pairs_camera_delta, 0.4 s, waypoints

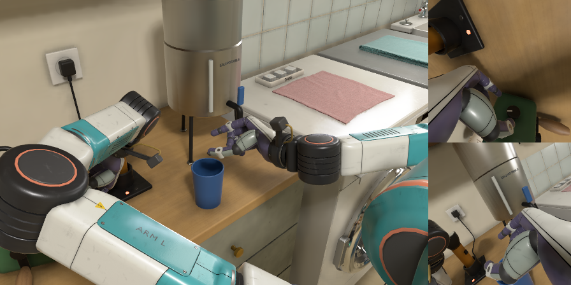R 3 -3 776, -93 24 29, 8 -62 78, 26, tips 15 17 122, 15 78 123, 7 37 87, -8 31 78, -18 32 70. L -273 127 753, -60 69 -39, 18 -36 -92, 26, tips 15 -16 122, 16 -78 123, 7 -36 87, -9 -31 78, -18 -32 71. Camera 581, 0 -85 -53

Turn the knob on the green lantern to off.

R: position x=+0 y=+0 z=-1 thumb thumb_x=+0 thumb_y=+0 thumb_z=+0 index index_x=+0 index_y=+0 index_z=+0 middle middle_x=+0 middle_y=+0 middle_z=+0 ring ring_x=+0 ring_y=+0 ring_z=-1 little little_x=+1 little_y=+0 little_z=+0 | L: position x=-5 y=+6 z=-4 rotation rx=+0.2 ry=+0.1 rz=-0.1 grip=-1 thumb thumb_x=+0 thumb_y=-2 thumb_z=+0 index index_x=+0 index_y=+3 index_z=+0 middle middle_x=+0 middle_y=+0 middle_z=+0 ring ring_x=+0 ring_y=+0 ring_z=-1 little little_x=+1 little_y=+0 little_z=+0
